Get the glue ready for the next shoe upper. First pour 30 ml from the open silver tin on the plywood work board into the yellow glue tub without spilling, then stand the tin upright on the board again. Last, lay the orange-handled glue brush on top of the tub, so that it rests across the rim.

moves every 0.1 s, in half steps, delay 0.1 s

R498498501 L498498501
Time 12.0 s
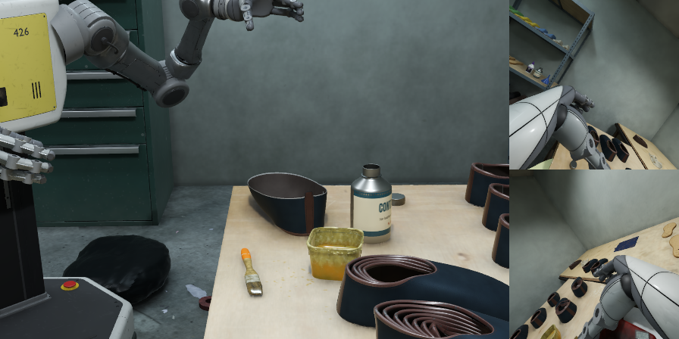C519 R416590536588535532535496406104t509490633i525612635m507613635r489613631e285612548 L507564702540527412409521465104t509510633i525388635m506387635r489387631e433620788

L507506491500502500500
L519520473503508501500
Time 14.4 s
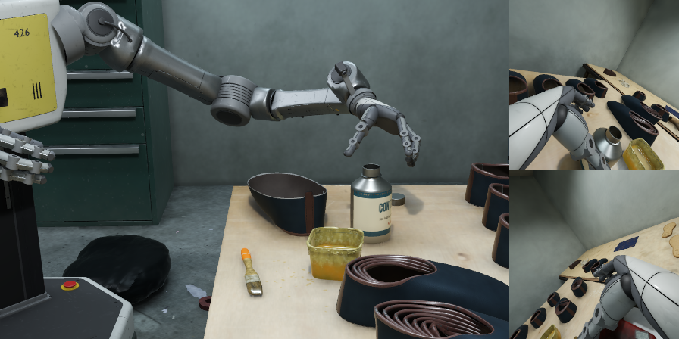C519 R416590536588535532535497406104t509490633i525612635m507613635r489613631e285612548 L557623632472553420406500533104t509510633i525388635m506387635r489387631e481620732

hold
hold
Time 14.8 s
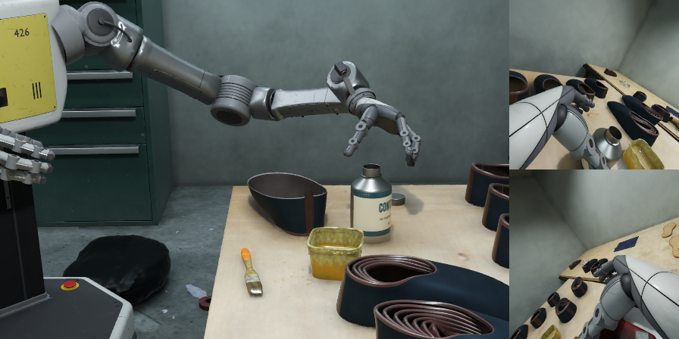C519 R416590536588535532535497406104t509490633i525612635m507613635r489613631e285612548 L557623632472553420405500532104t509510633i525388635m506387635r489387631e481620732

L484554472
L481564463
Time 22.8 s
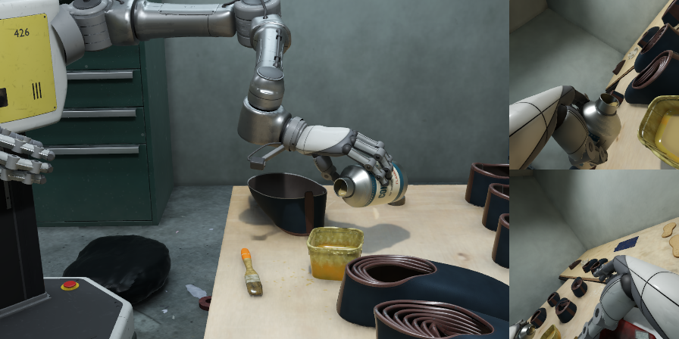C519 R416590536588535532535497406104t509490633i525612635m507613635r489613631e285612548 L546628596564577500436553556070t512491634i525405635m507404635r489405631e498564691

L489488489515500483500t503463493e487468445
L491488495516500485500t503463493e488478460
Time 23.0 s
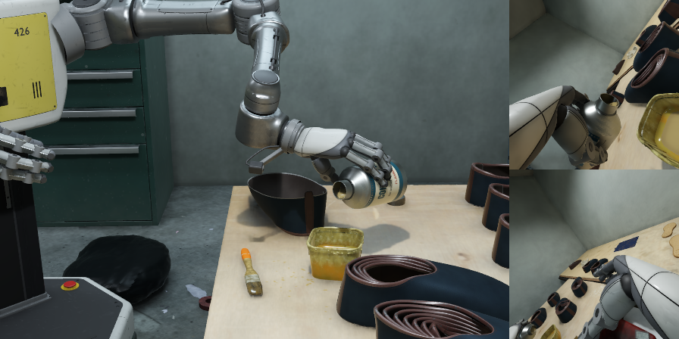C519 R416590536588535532535497406104t509490633i525612635m507613635r489613631e285612548 L546628595567574504438553558070t512491634i525405635m507404635r489405631e497561686

L497488499509498490500t503463493e491488473
Lt503463493
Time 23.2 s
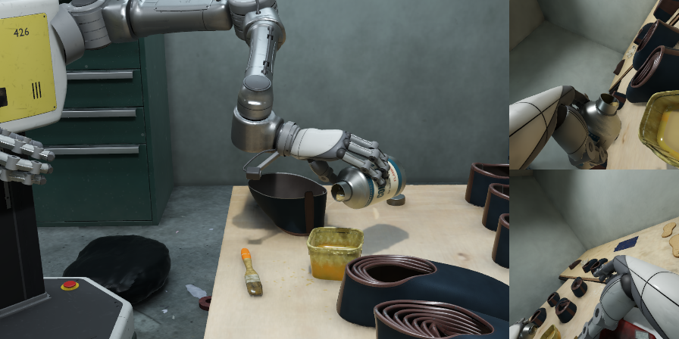C519 R416590536588535532535497406104t509490633i525612635m507613635r489613631e285612548 L545627595571570508441553561070t512491634i525405635m507404635r489405631e496558682

L499496503t503463493
Lt503463493
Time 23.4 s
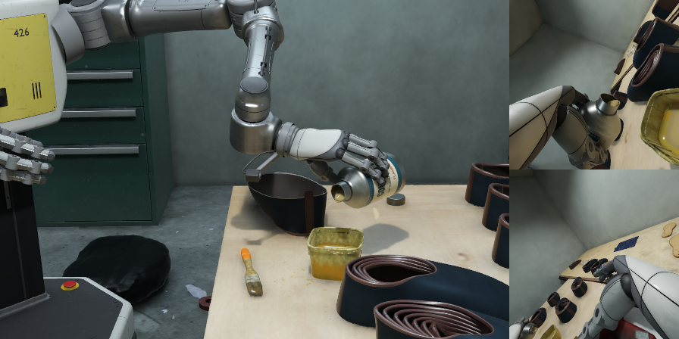C519 R416590536588535532535497406104t509490633i525612635m507613635r489613631e285612548 L545627595572569509442553562070t512491634i525405635m507404635r489405631e495558681

Lt503463493
Lt503463493
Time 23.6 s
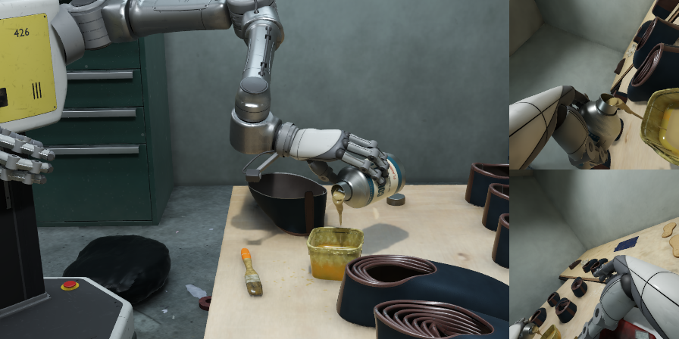C519 R416590536588535532535497406104t509490633i525612635m507613635r489613631e285612548 L545627595572569509442553562070t512491634i525405635m507404635r489405631e495558681

Lt503463493
Lt503463493
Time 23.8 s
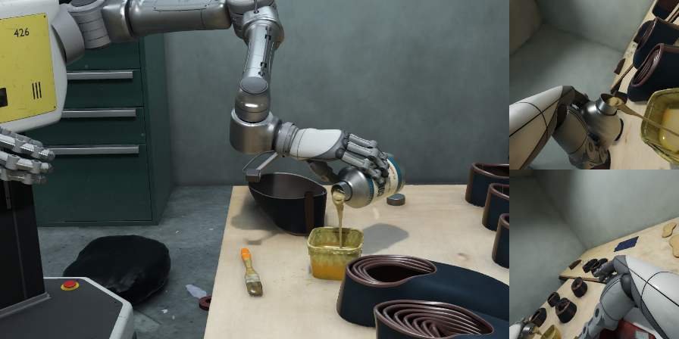C519 R416590536588535532535497406104t509490633i525612635m507613635r489613631e285612548 L545627595572569509442553562070t512491634i525405635m507404635r489405631e495558681

Lt503463493
Lt503463493
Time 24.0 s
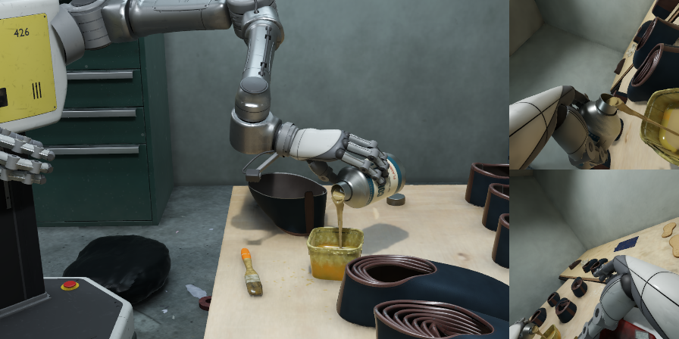C519 R416590536588535532535497406104t509490633i525612635m507613635r489613631e285612548 L545627595572569509442553562070t512491634i525405635m507404635r489405631e495558681

Lt503463493
Lt503463493
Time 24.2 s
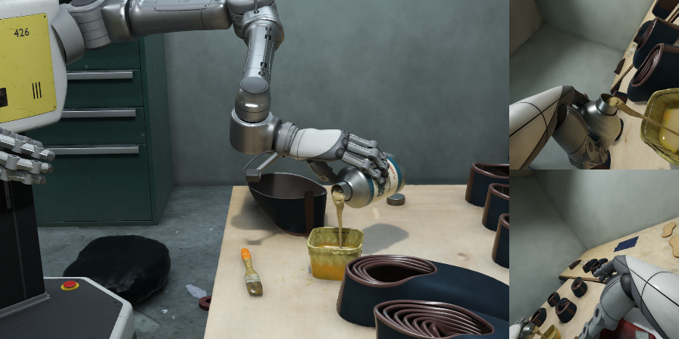C519 R416590536588535532535497406104t509490633i525612635m507613635r489613631e285612548 L545627595572569509442553562070t512491634i525405635m507404635r489405631e495558681

Lt503463493
Lt503463493
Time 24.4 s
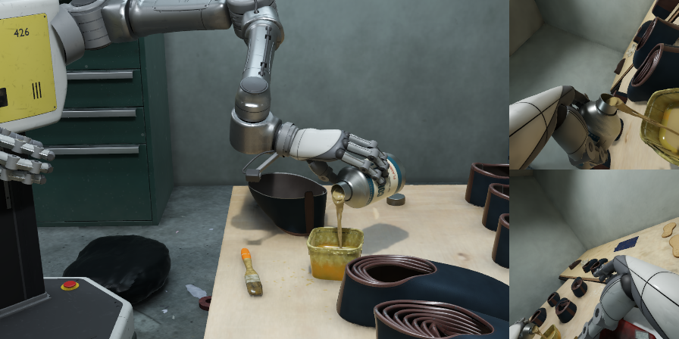C519 R416590536588535532535497406104t509490633i525612635m507613635r489613631e285612548 L545627595572569509442553562070t512491634i525405635m507404635r489405631e495558681

Lt503463493
Lt503463493
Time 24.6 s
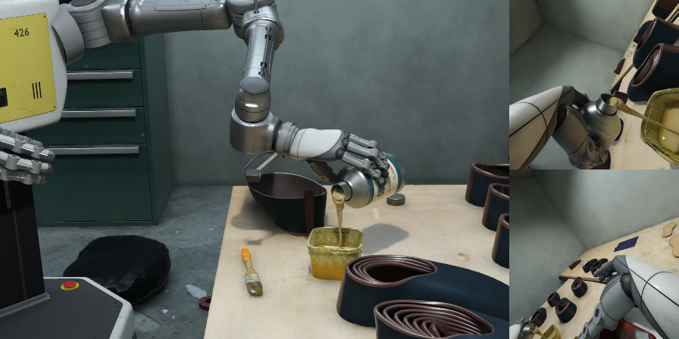C519 R416590536588535532535497406104t509490633i525612635m507613635r489613631e285612548 L545627595572569509442553562070t512491634i525405635m507404635r489405631e495558681

Lt503463493
Lt503463493
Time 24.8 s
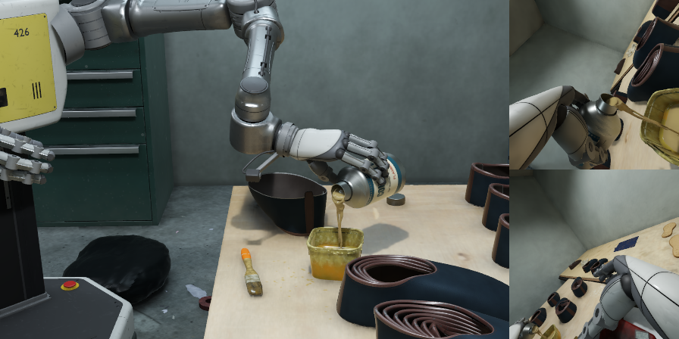C519 R416590536588535532535497406104t509490633i525612635m507613635r489613631e285612548 L545627595572569509442553562070t512491634i525405635m507404635r489405631e495558681

Lt503463493
Lt503463493
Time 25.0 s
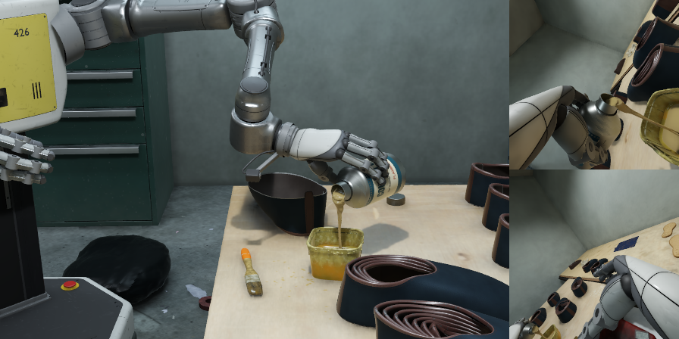C519 R416590536588535532535497406104t509490633i525612635m507613635r489613631e285612548 L545627595572569509442553562070t512491634i525405635m507404635r489405631e495558681

L499498503497500503500t503463493
L501500504491500510500t503463493
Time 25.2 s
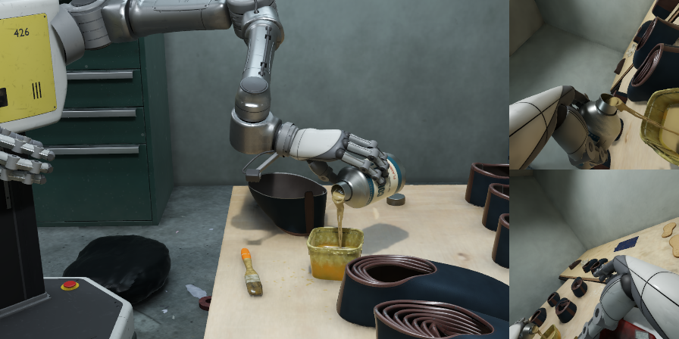C519 R416590536588535532535497406104t509490633i525612635m507613635r489613631e285612548 L545627595572569509442553562070t512491634i525405635m507404635r489405631e495558681

L502504506483500517500t503463493
L503504507477500522500t503463493
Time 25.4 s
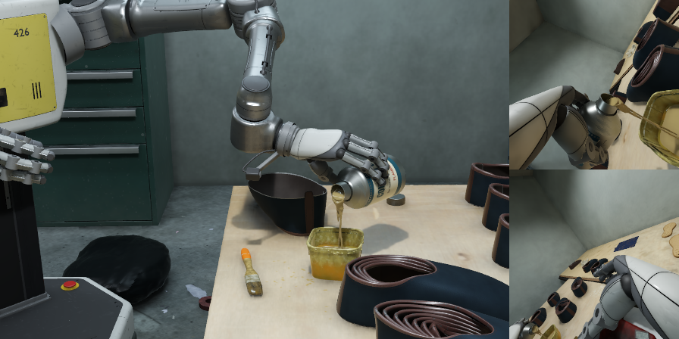C519 R416590536588535532535497406104t509490633i525612635m507613635r489613631e285612548 L545627595570571507440553560070t512491634i525405635m507404635r489405631e496558682

L503502507480500519500t503463493
L502496506486500512500t503463493
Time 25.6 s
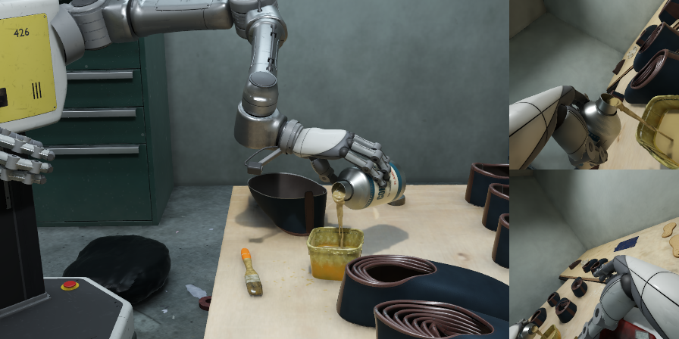C519 R416590536588535532535497406104t509490633i525612635m507613635r489613631e285612548 L545629595564577501436553556070t512491634i525405635m507404635r489405631e496558686

Lt503463493
R498498501 Lt503463493
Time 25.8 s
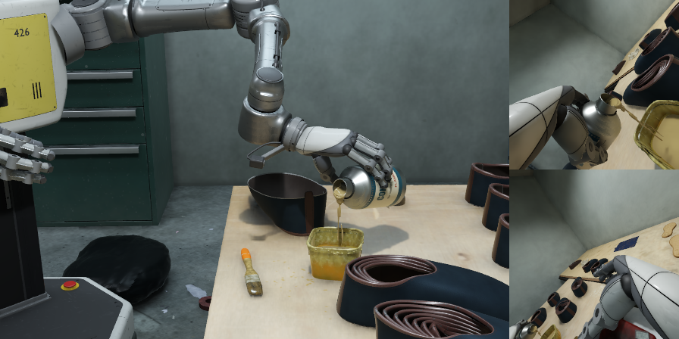C519 R416590536588535532535497406104t509490633i525612635m507613635r489613631e285612548 L546629595560580497433552553070t512491634i525405635m507404635r489405631e497558688

L498496501500500500500t503463493
Lt503463493
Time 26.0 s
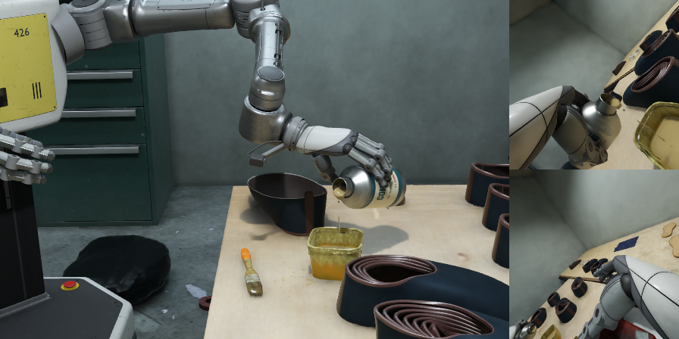C519 R416590536588535532535497406104t509490633i525612635m507613635r489613631e285612548 L546629595559580496433552552070t512491634i525405635m507404635r489405631e497558688

L499496503t503463493
Lt503463493
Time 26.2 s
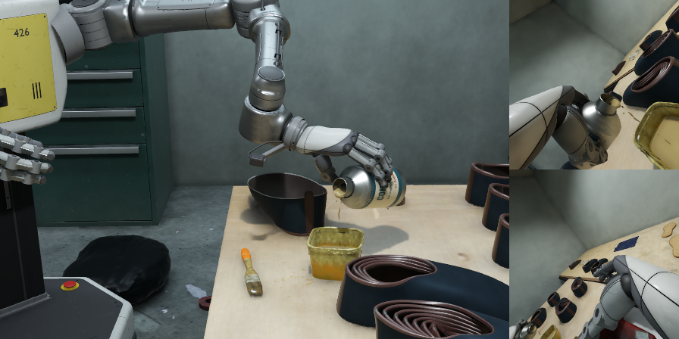C519 R416590536588535532535497406104t509490633i525612635m507613635r489613631e285612548 L546629595559580496433552552070t512491634i525405635m507404635r489405631e497558688

Lt503463493
Lt503463493
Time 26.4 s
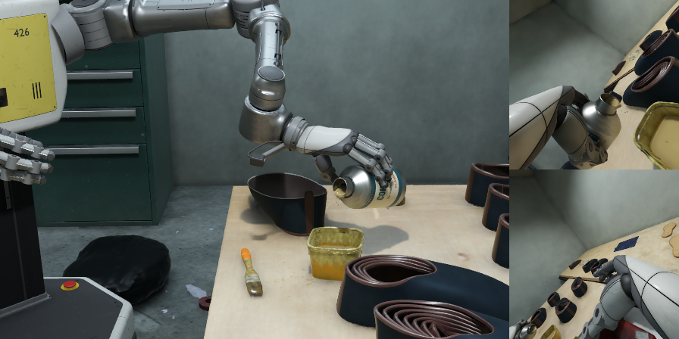C519 R416590536588535532535497406104t509490633i525612635m507613635r489613631e285612548 L546629595559580496433552552070t512491634i525405635m507404635r489405631e497558689

Lt503463493
Lt503463493
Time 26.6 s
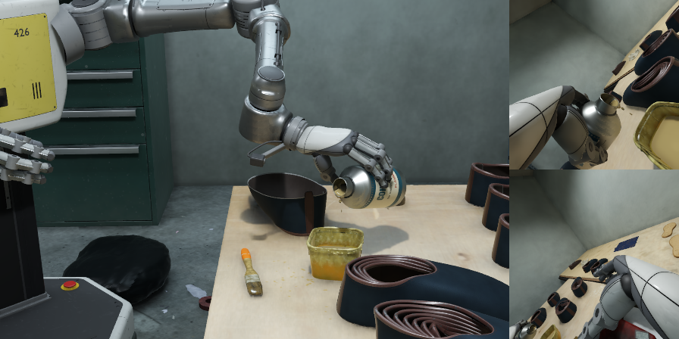C519 R416590536588535532535497406104t509490633i525612635m507613635r489613631e285612548 L546629595559580496433552552070t512491634i525405635m507404635r489405631e497558689

Lt503463493
Lt503463493
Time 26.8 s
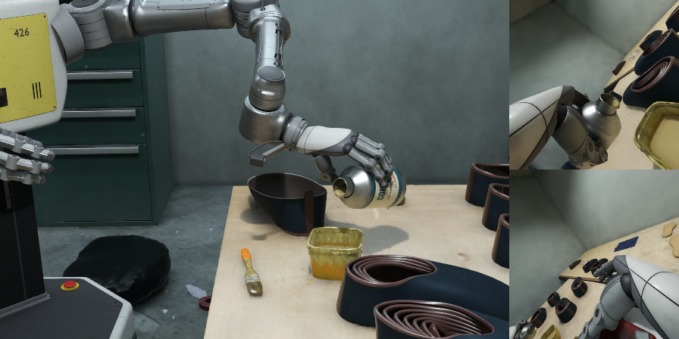C519 R416590536588535532535497406104t509490633i525612635m507613635r489613631e285612548 L546629595559580496433552552070t512491634i525405635m507404635r489405631e497558689

Lt503463493
Lt503463493
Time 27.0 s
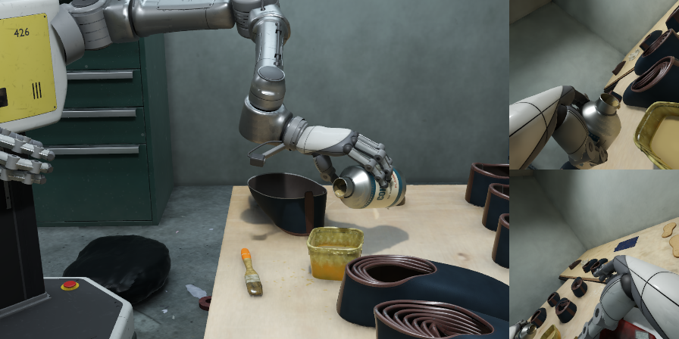C519 R416590536588535532535497406104t509490633i525612635m507613635r489613631e285612548 L546629595559580496433552552070t512491634i525405635m507404635r489405631e497558689

L498496501498500501500t503463493
L498496501491500510500t503463493
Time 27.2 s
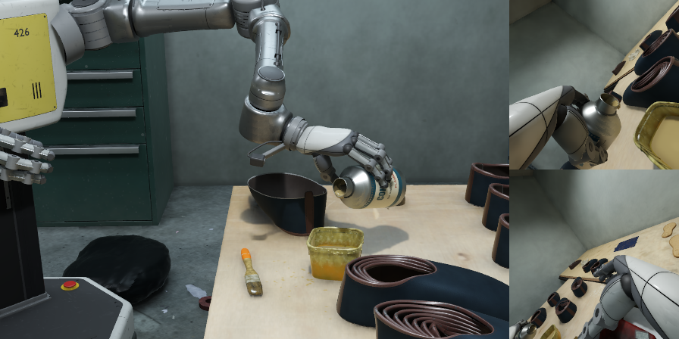C519 R416590536588535532535497406104t509490633i525612635m507613635r489613631e285612548 L546629595559580496433552552070t512491634i525405635m507404635r489405631e497558689

L498496501481500518500t503463493
L499496503477500522500t503463493
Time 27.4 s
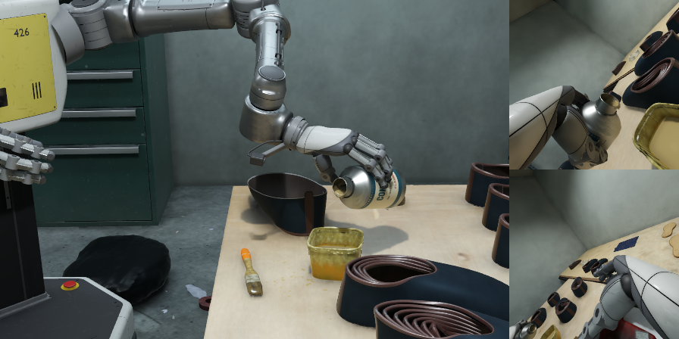C519 R416590536588535532535497406104t509490633i525612635m507613635r489613631e285612548 L545629595557582494431552551070t512491634i525405635m507404635r489405631e497559689

L499496503474502526500t503463493
L501496502473502528500t503463493
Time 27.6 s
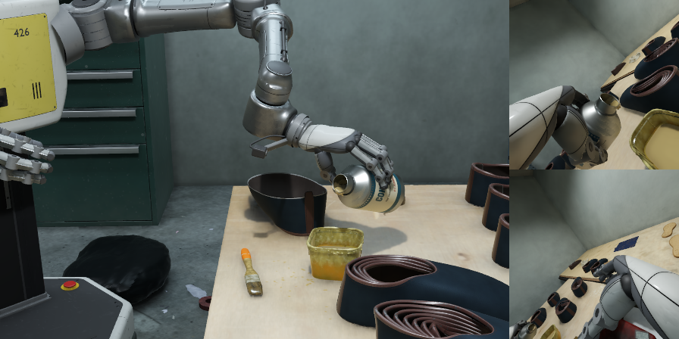C519 R416590536588535532535497406104t509490633i525612635m507613635r489613631e285612548 L545629595550586487427550547070t512491634i525405635m507404635r489405631e498559693

L501494504471500529500t503463493
L501492504472500526500t503463493
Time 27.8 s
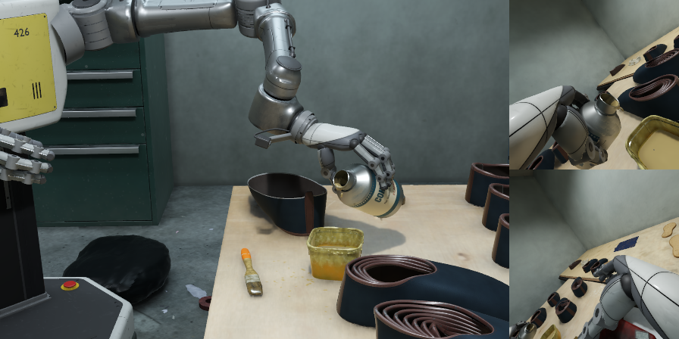C519 R416590536588535532535497406104t509490633i525612635m507613635r489613631e285612548 L545630594541589478422546542070t512491634i525405635m507404635r489405631e498560696

L502492506472500526500t503463493
L503490507472500526500t503463493
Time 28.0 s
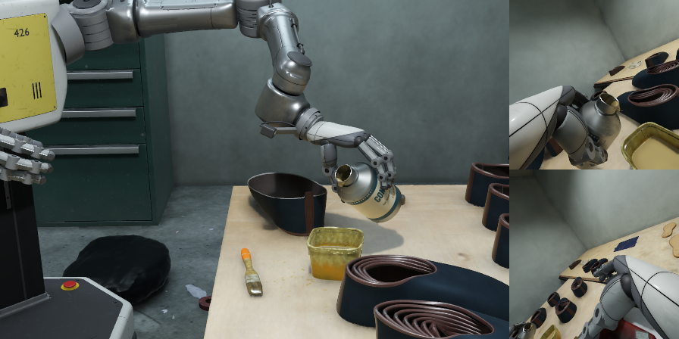C519 R416590536588535532535497406104t509490633i525612635m507613635r489613631e285612548 L545629594532590469418542538070t512491634i525405635m507404635r489405631e499560700

L506490510473500528500t503463493
L509488511473500528500t503463493
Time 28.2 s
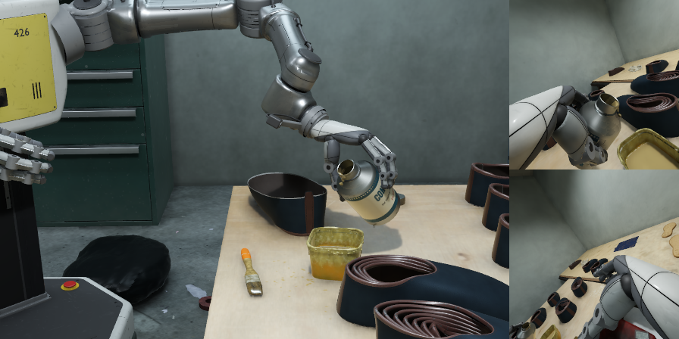C519 R416590536588535532535497406104t509490633i525612635m507613635r489613631e285612548 L545629594523589460414538533070t512491634i525405635m507404635r489405631e499561704

L512488514472500526500t503463493
L512490519472500526500t503463493
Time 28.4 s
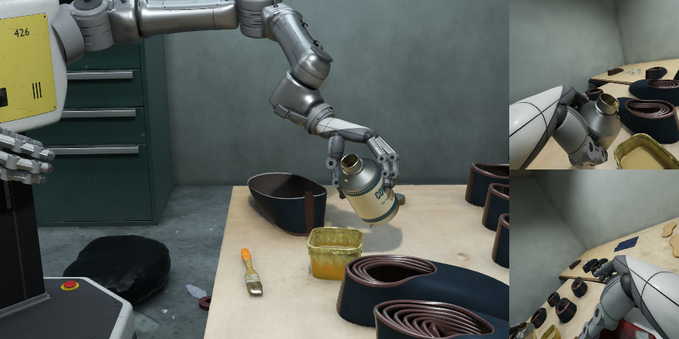C519 R416590536588535532535497406104t509490633i525612635m507613635r489613631e285612548 L546628595514586451410531530070t512491634i525405635m507404635r489405631e499562708

L512494525473502528500t503463493
L510500535476504527500t503463493e498490527
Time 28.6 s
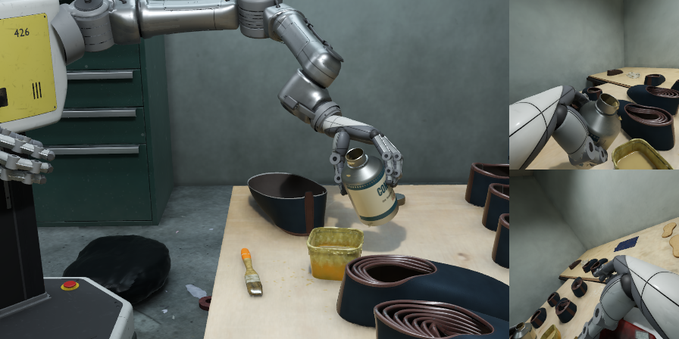C519 R416590536588535532535497406104t509490633i525612635m507613635r489613631e285612548 L547627596505581442407525527070t512491634i525405635m507404635r489405631e499563711

L509508548479506523500t503463493e498478522
L507510549480506521500t503463493e496450501
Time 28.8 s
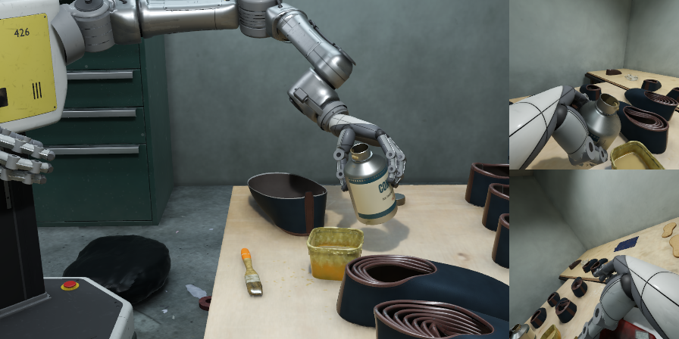C519 R416590536588535532535497406104t509490633i525612635m507613635r489613631e285612548 L547627599496576435405518526070t512491634i525405635m507404635r489405631e499562715

L509506544484506515500t503463493e494420464
L512500540489504511500t503463493
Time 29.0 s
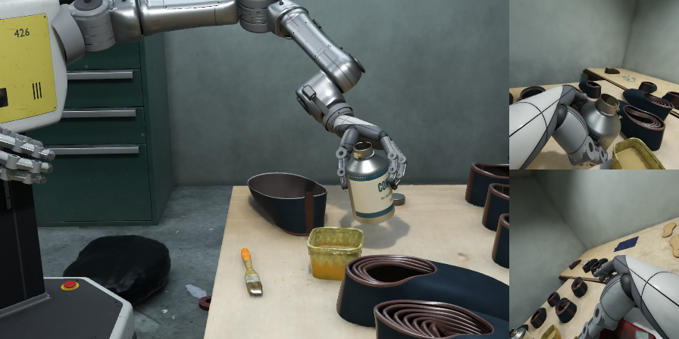C519 R416589536588535532535497406104t509490633i525612635m507613635r489613631e285612548 L548629604489570430405512528070t512491634i525405635m507404635r489405631e498558716

L510498537493502509500t503463493
L503504535494504511500t503463493
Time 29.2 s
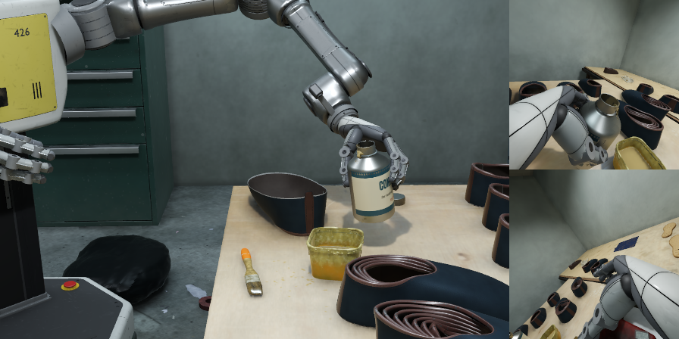C519 R416590536588535531535497406104t509490633i525612635m507613635r489613631e285612548 L550629608485566427405510528070t512491634i525405635m507404635r489405631e498549712

L504514537492504512500t503463493
L505532539490506513500t503463493e506528500
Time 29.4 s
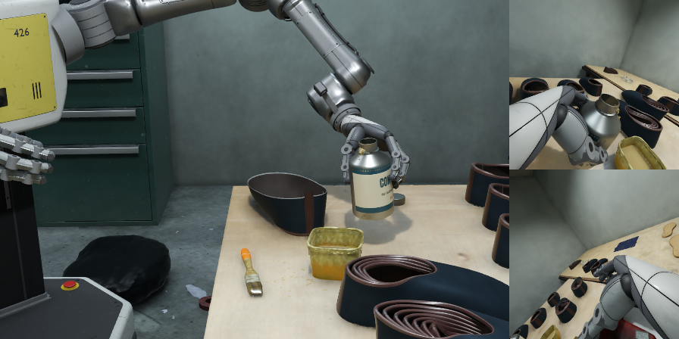C519 R416590536588535532535497406104t509490633i525612635m507613635r489613631e285612548 L550629611481564425405506529070t512491634i525405635m507404635r489405631e497546710

L505550539490506513500t503463493e510552504
L504556526495502509500t503463493e510556498
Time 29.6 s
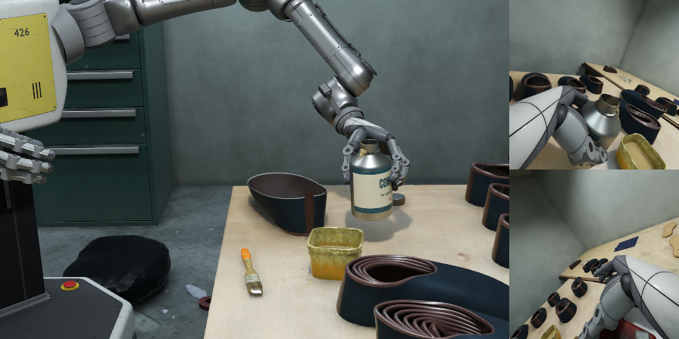C519 R416590536588535532535497406104t509490633i525612635m507613635r489613631e285612548 L551632615477560423405503531070t512491634i525405635m507404635r489405631e497548710

L500550511497500503500t503463493
L498536501t503463493
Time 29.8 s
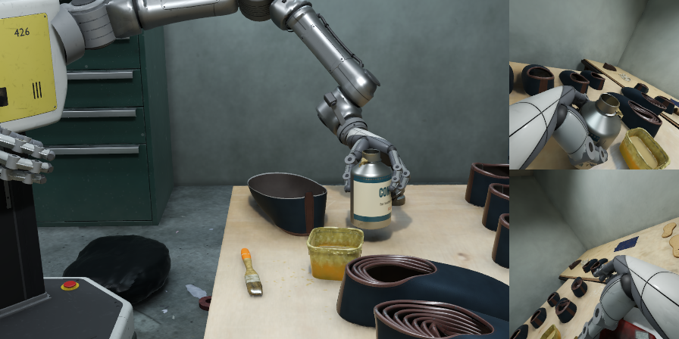C519 R416590536588536532535497406104t509490633i525612635m507613635r489613631e285612548 L551639618473557422405500532070t512491634i525405635m507404635r489405631e498553711

L498522501t503463493
L498508501t503463493
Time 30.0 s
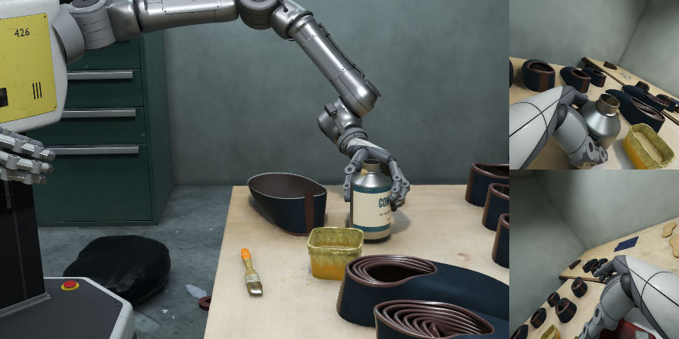C519 R416590536588535532535497406104t509490633i525612635m507613635r489613631e285612548 L551643618473556422405500533070t512491634i525405635m507404635r489405631e499557710

Lt503463493
Lt503463493
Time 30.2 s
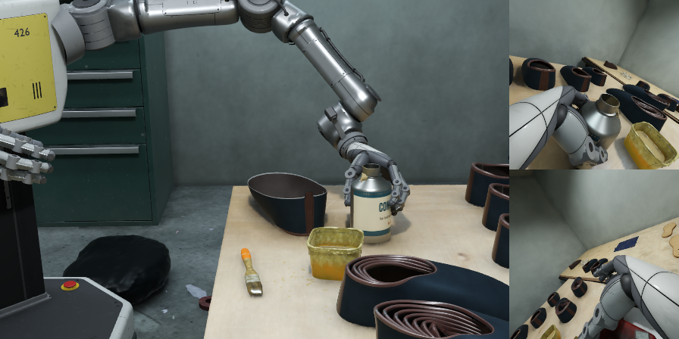C519 R416590536588535532535497406104t509490633i525612635m507613635r489613631e285612548 L551645618473556422405500532070t512491634i525405635m507404635r489405631e499559710

Lt503463493
Lt503463493
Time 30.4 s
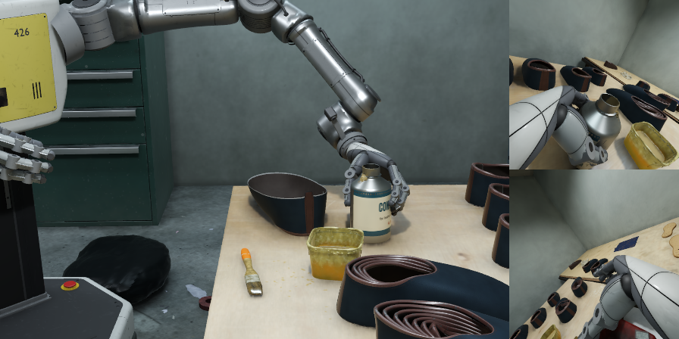C519 R416590536588535532535497406104t509490633i525612635m507613635r489613631e285612548 L551645618473556422405500532070t512491634i525405635m507404635r489405631e499559710

Lt503463493
Lt503463493
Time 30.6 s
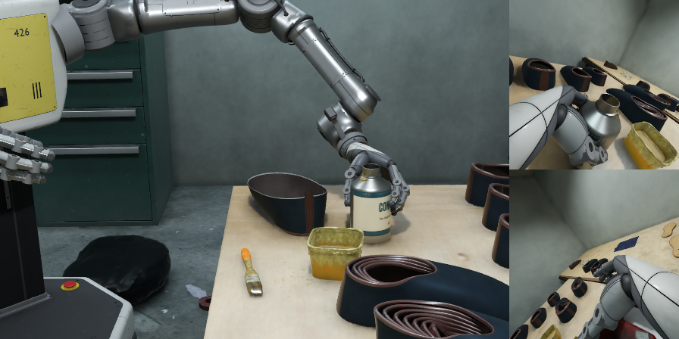C519 R416590536588535532535497406104t509490633i525612635m507613635r489613631e285612548 L551645618473556422405500532070t512491634i525405635m507404635r489405631e499559710

Lt503463493
Lt503463493
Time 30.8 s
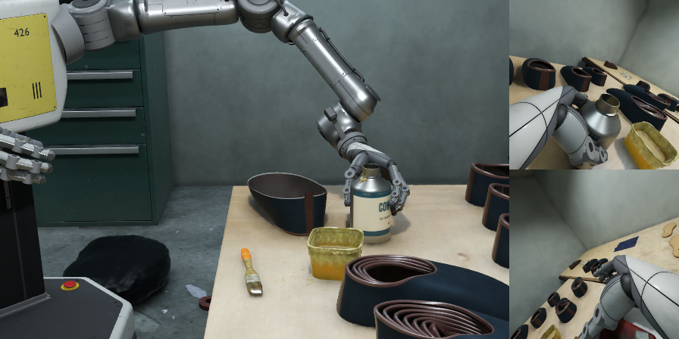C519 R416590536588535532535497406104t509490633i525612635m507613635r489613631e285612548 L551645618473556422405500532070t512491634i525405635m507404635r489405631e499559710

Lt503463493
Lt503467495i499518499m500512499r500504500
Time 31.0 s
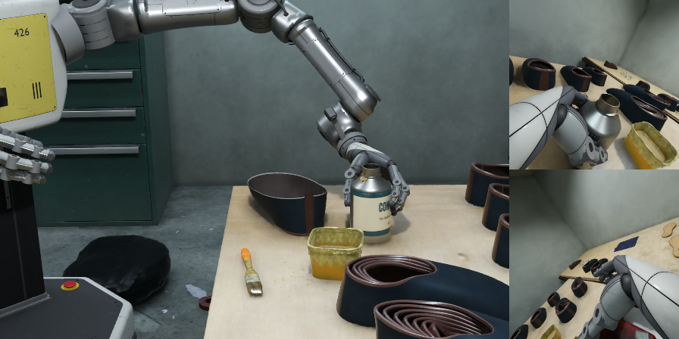C519 R416590536588535532535497406104t509490633i525612635m507613635r489613631e285612548 L551645618473556422405500532070t512491634i525405635m507404635r489405631e499559710

Lt501485499i499508500m500505500r500502500
Lt500501500i500499500m499500500r500499500
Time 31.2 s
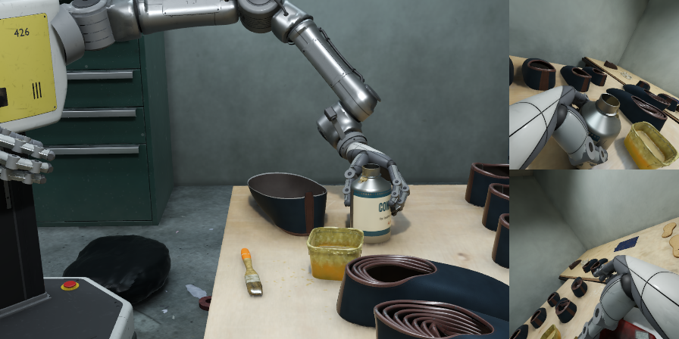C519 R416590536588535532535497406104t509490633i525612635m507613635r489613631e285612548 L551645618473556422405500532070t512491634i525405635m507404635r489405631e499559710

Lm500499500
Li500499500r500499500
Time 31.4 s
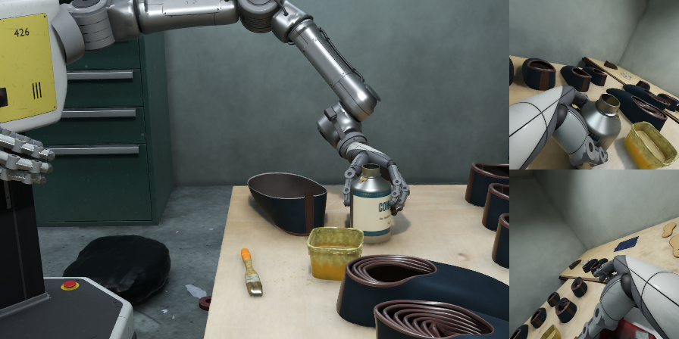C519 R416590536588535532535497406104t509490633i525612635m507613635r489613631e285612548 L551645618473556422405500532072t512492634i525404635m507403636r489405631e499559710

Lt500499500m500499500r500499500
L498498501t500501500i500498500m500498500r500498500
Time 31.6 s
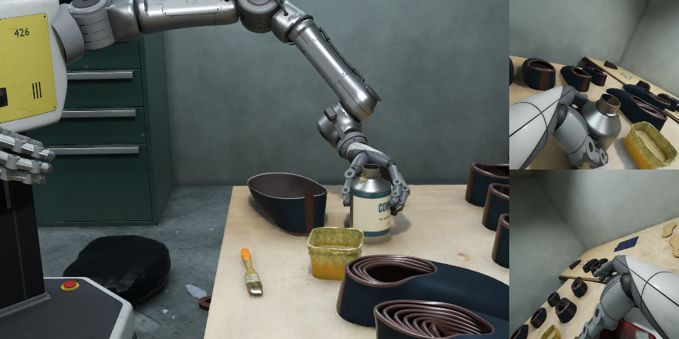C519 R416590536588535532535497406104t509490633i525612635m507613635r489613631e285612548 L551645618473556422405500532075t511493634i525403635m507402636r489404631e499559710

Lt499505500i500494500m500494500r500495500
Lt498511499i500491500m500492500r500492500
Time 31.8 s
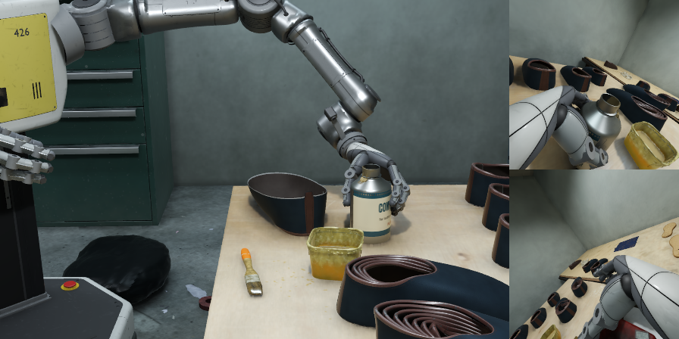C519 R416590536588535532535497406104t509490633i525612635m507613635r489613631e285612548 L551645618473556422405500532076t511494634i525402635m507401636r489403631e499559710

Lt498511500i500491500m500490500r500490500
Lt499506500m500494500
